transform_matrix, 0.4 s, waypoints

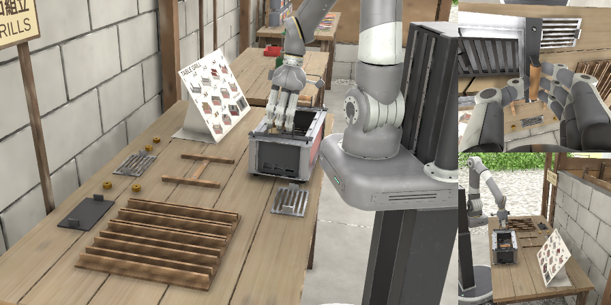R 222 -280 198, 18 15 -97, 40 89 21, 13, tips 0 -19 175, 30 17 177, 0 17 178, -30 17 178. Base. Camera 540 1072 724, -11 -90 -41, -99 11 1
matrix: -0.898 0.403 0.176 0.222 0.429 0.890 0.154 -0.280 -0.094 0.213 -0.972 0.198; gripper: 0.013; thumb: 0.000 -0.019 0.175; index: 0.030 0.017 0.177; middle: 0.000 0.017 0.178; ring: -0.030 0.017 0.178
base: 0.000 0.000 0.000

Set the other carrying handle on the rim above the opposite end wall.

matrix: -0.897 0.399 0.192 0.221 0.428 0.892 0.145 -0.279 -0.113 0.212 -0.971 0.189; gripper: 0.000; thumb: 0.000 0.008 0.162; index: 0.030 0.003 0.172; middle: 0.000 0.002 0.172; ring: -0.030 0.002 0.172
